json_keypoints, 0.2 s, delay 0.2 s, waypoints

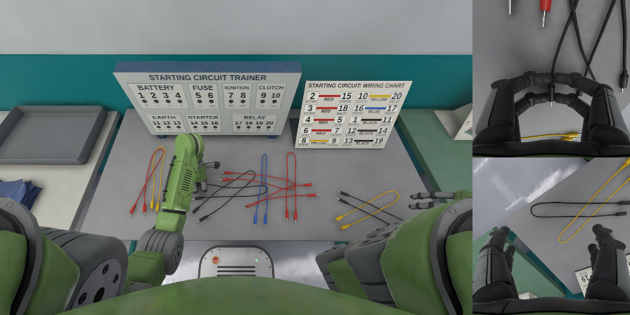R 253 -646 979, 6 -3 -100, 49 87 0, 126, tips 18 -74 147, 18 74 147, -18 74 147, -18 -74 147. L 408 148 829, -14 0 -99, -98 -16 14, 0, tips 18 10 128, 18 -6 127, -18 -11 130, -18 12 129. Base. Head 0 60. Camera 100 -2 1597, 50 0 -87, 0 -100 0
{"right": {"points": [245.8, -641.8, 1098.6, 217.6, -709.4, 978.7, 288.9, -581.8, 979.1], "thumb": [18.4, -73.9, 146.7], "index": [18.4, 73.7, 146.7], "middle": [-18.4, 73.7, 146.7], "ring": [-18.4, -73.7, 146.7]}, "left": {"points": [424.0, 148.7, 948.3, 397.8, 146.7, 830.7, 417.4, 150.0, 828.0], "thumb": [18.4, 9.6, 128.2], "index": [18.4, -6.5, 127.4], "middle": [-18.4, -10.7, 129.5], "ring": [-18.4, 11.6, 129.4]}, "base": [0.0, 0.0, 0.000], "head": [0.001, 1.047]}

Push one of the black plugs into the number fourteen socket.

{"right": {"points": [246.3, -641.7, 1098.7, 218.0, -709.5, 979.0, 288.2, -581.4, 979.0], "index": [18.4, 73.6, 146.7], "middle": [-18.4, 73.6, 146.7], "ring": [-18.4, -73.6, 146.7]}, "left": {"points": [409.9, 131.9, 938.4, 391.4, 136.8, 818.7, 424.9, 142.4, 818.6], "thumb": [18.4, 15.0, 130.9], "index": [18.4, -14.7, 130.9], "middle": [-18.4, -17.0, 129.7], "ring": [-18.4, 15.3, 130.6]}, "base": [-0.2, -0.3, 0.000], "head": [0.010, 1.040]}
